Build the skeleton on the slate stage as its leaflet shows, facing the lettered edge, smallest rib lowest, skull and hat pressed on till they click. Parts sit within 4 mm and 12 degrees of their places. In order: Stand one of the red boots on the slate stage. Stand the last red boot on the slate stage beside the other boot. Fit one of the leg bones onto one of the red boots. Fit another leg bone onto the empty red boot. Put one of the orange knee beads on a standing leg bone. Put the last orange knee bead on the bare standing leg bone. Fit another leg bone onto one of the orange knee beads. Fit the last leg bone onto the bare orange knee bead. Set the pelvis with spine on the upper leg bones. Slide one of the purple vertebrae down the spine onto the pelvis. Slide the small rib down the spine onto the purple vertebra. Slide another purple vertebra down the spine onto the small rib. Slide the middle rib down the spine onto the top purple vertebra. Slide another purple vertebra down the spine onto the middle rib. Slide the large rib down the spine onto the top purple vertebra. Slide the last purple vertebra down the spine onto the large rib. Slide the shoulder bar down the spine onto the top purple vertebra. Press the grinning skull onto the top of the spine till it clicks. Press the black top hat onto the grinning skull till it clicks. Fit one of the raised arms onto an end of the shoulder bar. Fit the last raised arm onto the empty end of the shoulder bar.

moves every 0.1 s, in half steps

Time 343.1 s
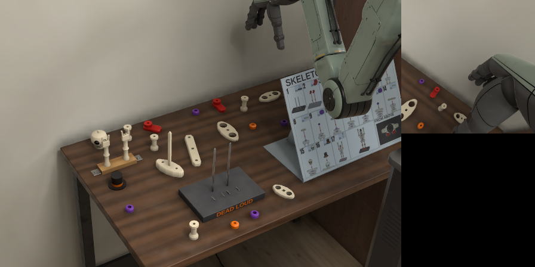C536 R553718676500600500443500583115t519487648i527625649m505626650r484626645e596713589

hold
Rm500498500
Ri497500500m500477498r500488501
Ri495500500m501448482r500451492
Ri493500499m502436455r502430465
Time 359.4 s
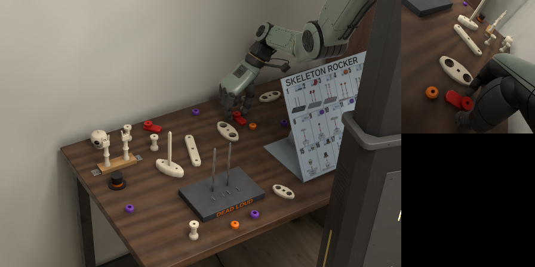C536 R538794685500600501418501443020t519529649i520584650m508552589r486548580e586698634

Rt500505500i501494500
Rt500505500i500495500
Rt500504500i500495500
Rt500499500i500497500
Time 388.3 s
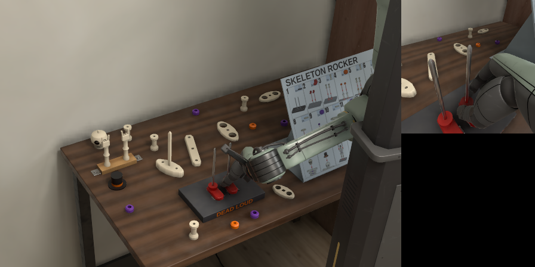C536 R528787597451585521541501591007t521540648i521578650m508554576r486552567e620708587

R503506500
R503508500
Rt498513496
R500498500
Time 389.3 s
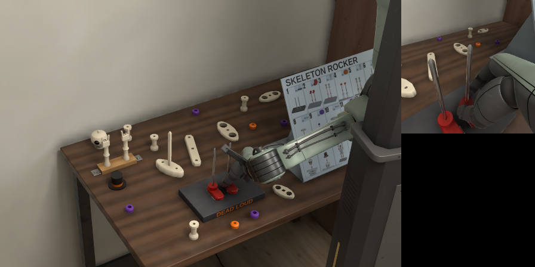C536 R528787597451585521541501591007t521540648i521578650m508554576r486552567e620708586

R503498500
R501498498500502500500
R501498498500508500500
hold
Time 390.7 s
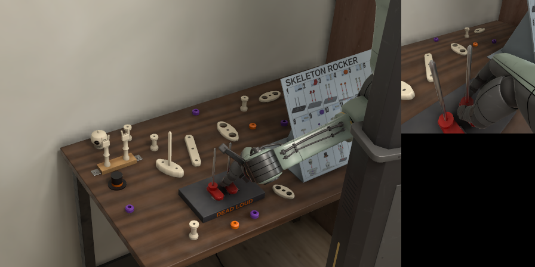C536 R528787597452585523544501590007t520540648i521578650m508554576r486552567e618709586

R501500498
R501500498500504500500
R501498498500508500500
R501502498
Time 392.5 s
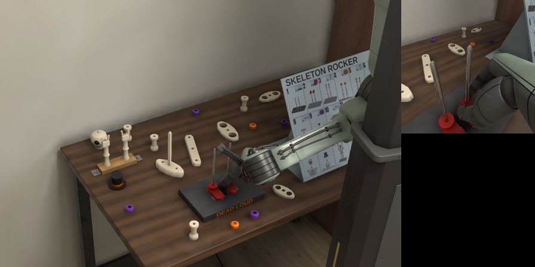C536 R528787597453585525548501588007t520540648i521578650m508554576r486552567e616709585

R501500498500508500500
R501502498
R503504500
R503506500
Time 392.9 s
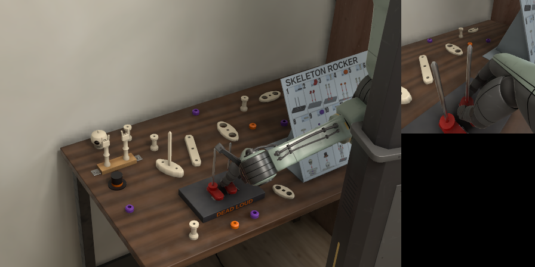C536 R528787597454585527551501586007t520540648i521578650m508554576r486552567e615709584

R503508500
R500500500
hold
hold
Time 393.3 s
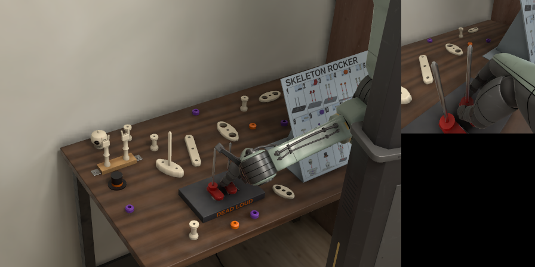C536 R528787597454585527551501586007t520540648i521578650m508554576r486552567e615709584

hold
hold
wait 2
R501500498500504500500
R501498498500508500500
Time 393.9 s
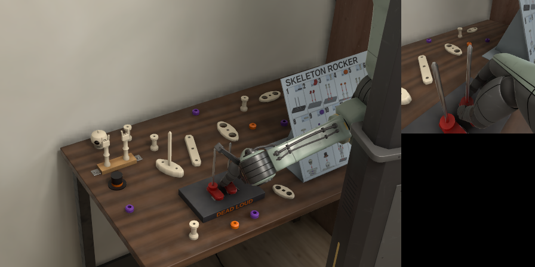C536 R528787597455585528553501585007t520540648i521578650m508554576r486552567e614709584

R501500498
R501504498
R501506498500502500500
R503508500
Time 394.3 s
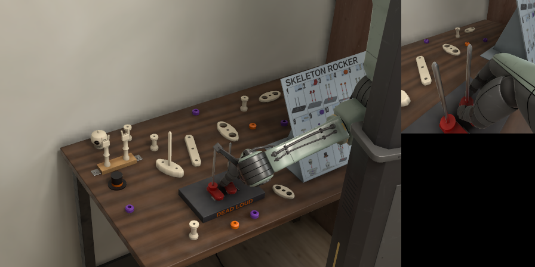C536 R528787597455585529555501584007t520540648i521578650m508554576r486552567e613709583

hold
R500500500
hold
hold
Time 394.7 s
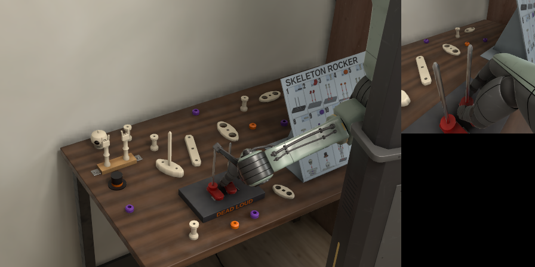C536 R528787597455585529555501584007t520540648i521578650m508554576r486552567e613709583

hold
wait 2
R501500498
R503498500500498500500
R503498500500490500500
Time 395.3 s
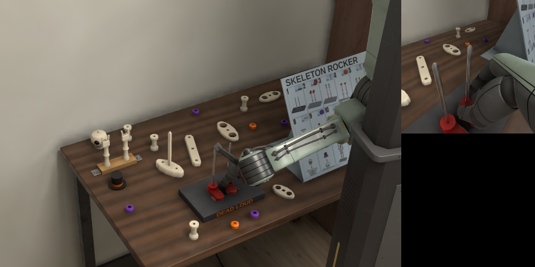C536 R528787597455585528554501584007t520540648i521578650m508554576r486552567e613709584

R503498500500482500500
R504498501500478500500
R503498502500478500500
R504500501500482500500
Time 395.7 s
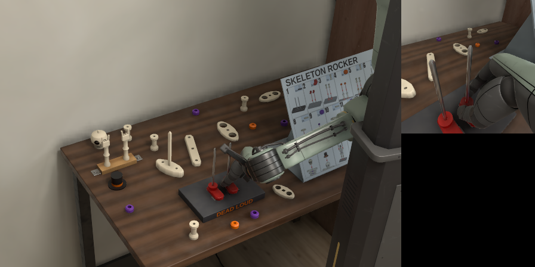C536 R528787597452585520540501592007t520540648i521578650m508554576r486552567e619708586

R503500500500486500500
hold
hold
hold
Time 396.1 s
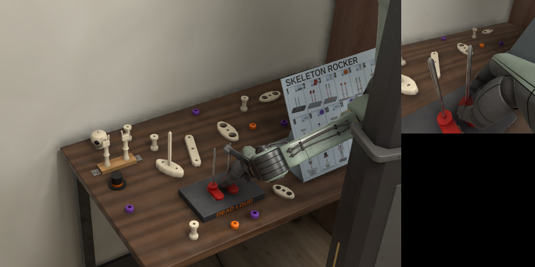C536 R528787597451585518536501593007t520540648i521578650m508554576r486552567e622708587

R502500501500494500500
R502500501500490500500
R502502501
R502504501
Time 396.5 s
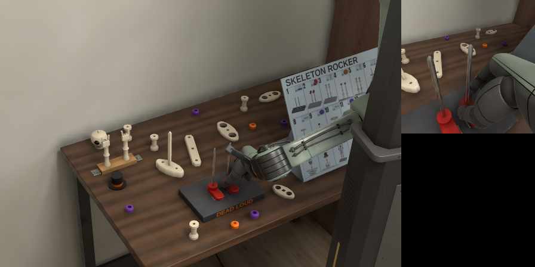C536 R528787597450585516531501595007t520540648i521578650m508554576r486552567e623708588

R500506500
R500506500
Rt500511497i502487497m500500499
Rt500512496i502486496
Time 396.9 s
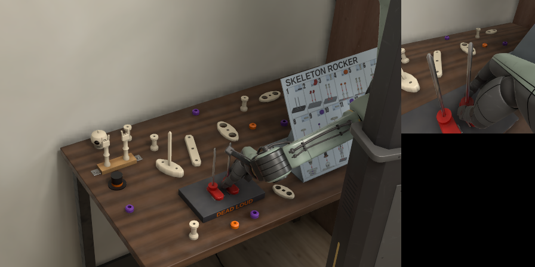C536 R528788597450585516532500595007t520539648i521578650m508554576r486552567e623708588

Rt500513496i502485496
Rt500514496
R500500500
hold
hold
hold
R500500500
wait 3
Rt501514496i502487496
Rt501507498i501494498
Rt500499500i500500501
Ri500501500
Rt500499500
Ri500501499
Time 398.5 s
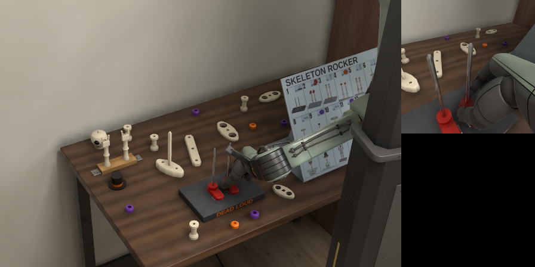C536 R528788597450585516531500595010t520537649i521579650m508554575r486552567e623708588

Rt500499500i500501500
Rt500494500i499505500m500500501r500499501
Rt500490500i499507500m500499506r500498506
Rt500492500m500497509
Rt500496500i500502500m500498509r500499507
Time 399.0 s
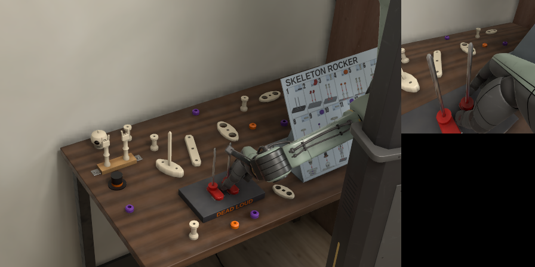C536 R528788597450585516532501595021t519529649i520586650m508553581r486550572e623708588

Ri500499500m500500507r500499506
Ri500498500m500500503r500499505
Rt500501500m500500503r500499503
Rm500501503r500500502
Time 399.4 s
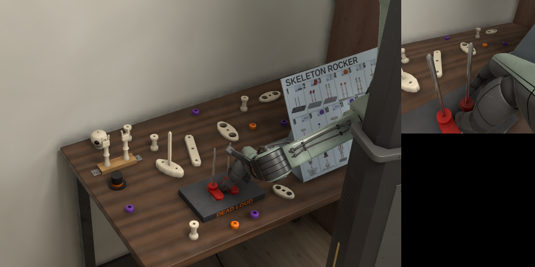C536 R528788597450585516532501595021t519528649i520585650m508552587r486548579e623708588

R500488500m500501502
R500472500
R502452501500494500500
R502434501500486497500
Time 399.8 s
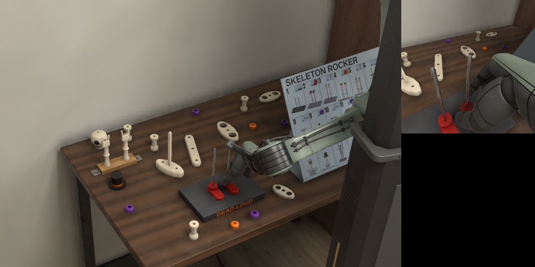C536 R528784597450585516531501595021t519529649i520585650m508552589r486549580e626707589

R502416504497480493500
R504404505497474490500
R504396505500470490500
R503392500501468488500
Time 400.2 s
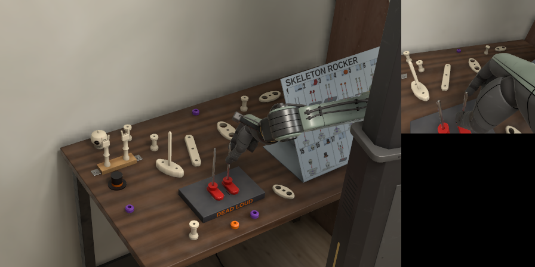C536 R529761597454589504511501599021t520529649i520585650m508552589r486549580e637704591

R501396491499470487500
R497406480499472487500
R490424466501476488500
R485446452501480491500
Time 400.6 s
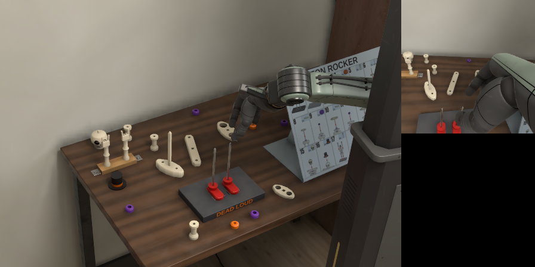C536 R529743594462592496492501600020t520529649i520585650m508552589r486549580e638704591

R480472439501478491500
R474494427501474491500
R471518417503470490500
R471538414503466490500
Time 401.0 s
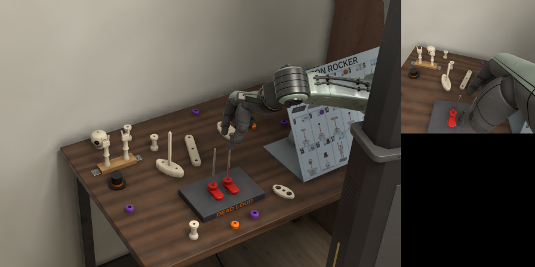C536 R525738579469595492475500597020t520529649i520585650m508552589r486549580e628706592

R472554420501464491500
R473568428502462494500
R476580438501462496500
R475590450501464496500
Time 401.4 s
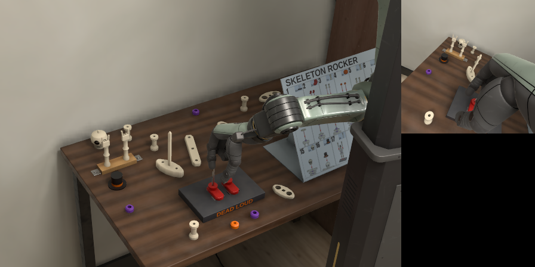C536 R519754561479597487447500585020t520529649i520585650m508552589r486549580e622707591

R473594463502470497500
R470592476502476497500
R473578486501482498500
R479556492500488500500
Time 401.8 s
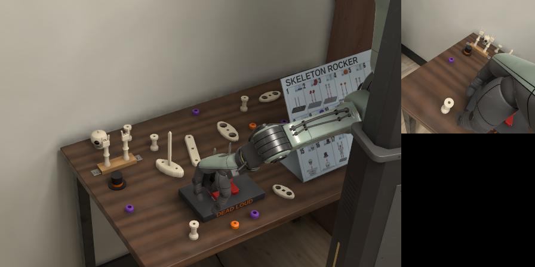C536 R514771555485598486433500574020t520529649i520585650m508552589r486549580e618708588

R485534497500494500500
R494514498
hold
hold
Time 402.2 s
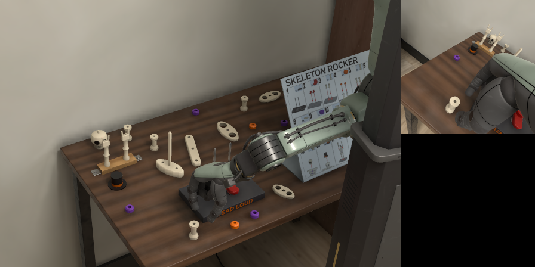C536 R511777554486598486430500571020t520529649i520585650m508552589r486549580e617709587

hold
R488510499
R478522496
R476530495
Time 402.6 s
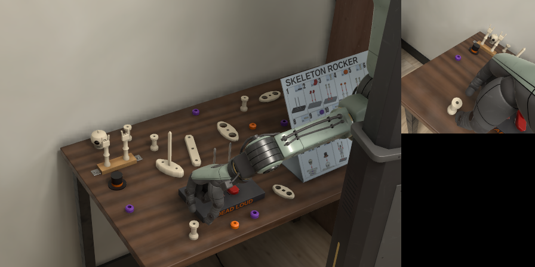C536 R510779554485598486430500571020t520529649i520585650m508552589r486549580e615709586

R481534496
R488532499
R496524499
R500512500
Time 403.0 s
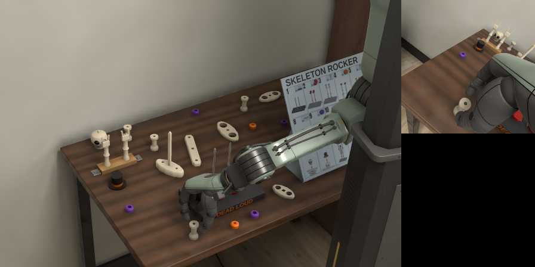C536 R506786553486598486430500571020t520529649i520585650m508552589r486549580e611709583

hold
hold
R499502502t500501500
R499504502t500504500i500497500
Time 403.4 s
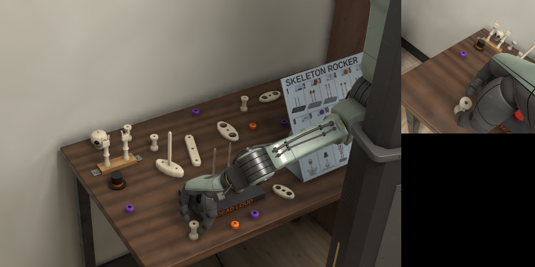C536 R506787553485598486430500571020t520529649i520585650m508552589r486549580e611709583

hold
R500502500t500504500i500497500
Rt500504500i500497500
Rt500504500i500497500
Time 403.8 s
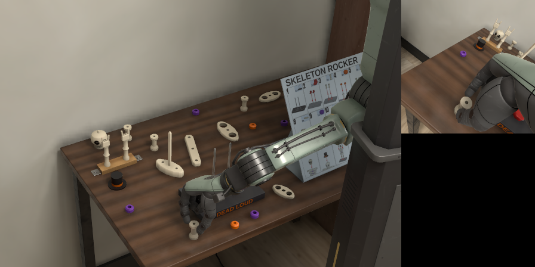C536 R506788553485598486430500571013t520535649i520581650m508552589r486549580e611709583

Rt500504500i500497500
Rt499504500i500496500
Rt499504500
Rt500499500i500501500
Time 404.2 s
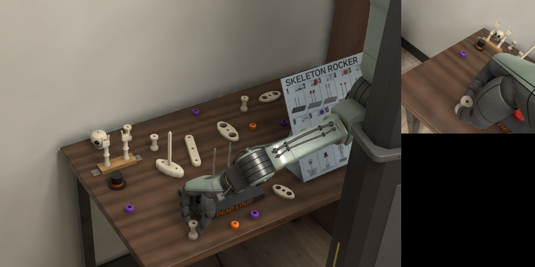C536 R506788553485598486430500571008t519538649i520578650m508552589r486549580e611709583

Rt501505499i501496499m500500499r500500499
Rt502510497i502490497m500500496r500500496
Rt502515495i502486496
Rm500500496r500500496
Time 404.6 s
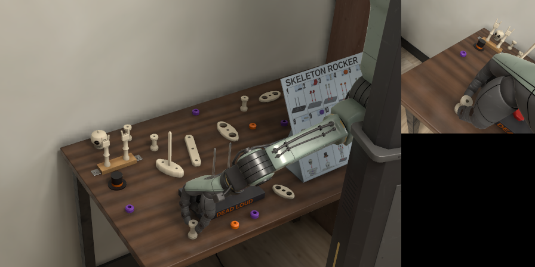C536 R506788553485598486430500571006t520540648i521577649m508553586r486549576e611709583

Ri501486496m500500496r500500497
Rm500500496r500500497
Rm500500496r500501497
Rm500500496r500501497
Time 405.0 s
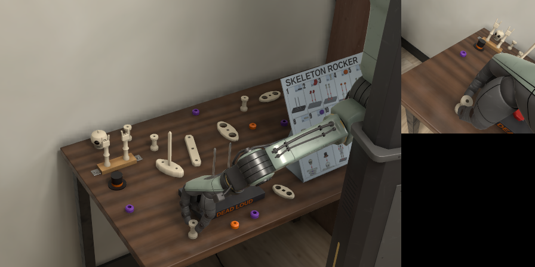C536 R506788553485598486430500571006t520540648i521577649m508553581r486549573e611709583

hold
R500496500m500500497r500501497
R500480500500498500500
R500466500500494500500m500501498r500501497
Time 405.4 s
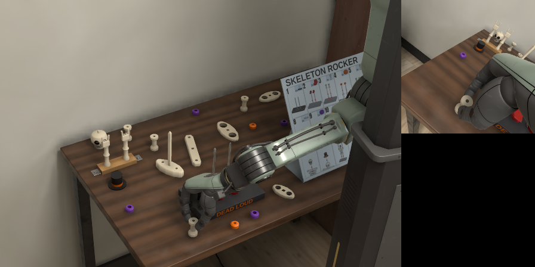C536 R506785553485598486429500570006t520540648i521577649m508553577r486550569e611709583

R501456506500484500500
R503452510498472499500
R505452514498466499500
R505452516499464502500
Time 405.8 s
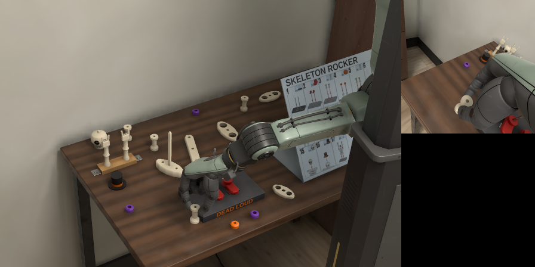C536 R507775556490598482416501554006t520540648i521577649m508554576r486551567e618708586

R506452519499464502500
R505452521499464502500
R505452521499464502500
R505452521500464500500
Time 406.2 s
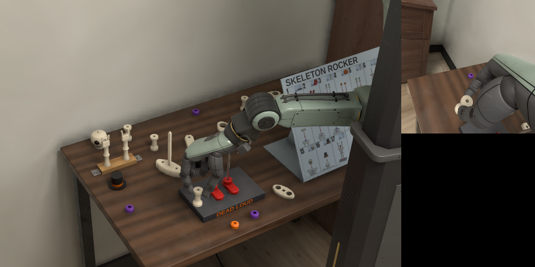C536 R508765559494598479405500532006t520540648i521577649m508554576r486551567e626707585

R504454522500464500500
R504456525499464502500
R504456528499464502500
R503456530500464500500
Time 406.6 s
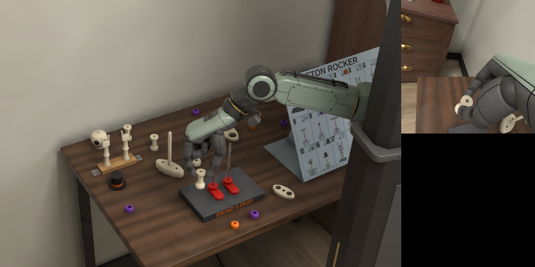C536 R509755565498597478400499504006t520540648i521577649m508554576r486551567e626707580

R503458530500464500500
R505462534501464498500
R507468537501464498500
R508470540501462498500
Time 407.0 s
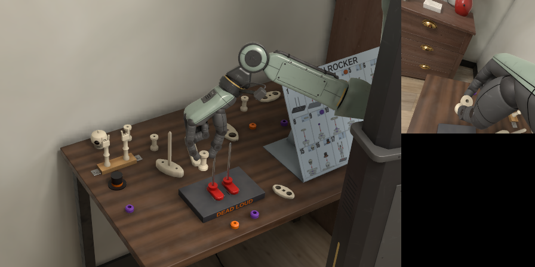C536 R511745573505598479404499474006t520540648i521577649m508554576r486551567e619708577

R511474543501462498500
R513480547501464498500
R516486549502464497500
R518492547502464497500
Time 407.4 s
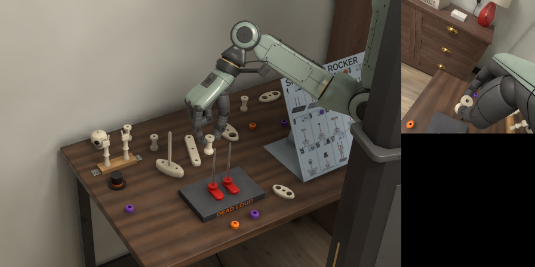C536 R514741584510598482415499448006t520540648i521577649m508554576r486551567e608709579

R517496545501468496500
R516502539501472496500
R511510525501480498500
R506518512501490498500
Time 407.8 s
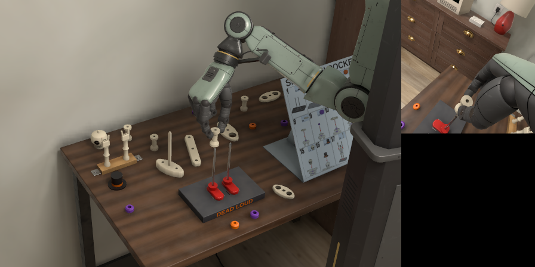C536 R517741590513598484425499434006t520540648i521577649m508554576r486551567e601709583

R502514504
hold
R500500500501500498500
hold
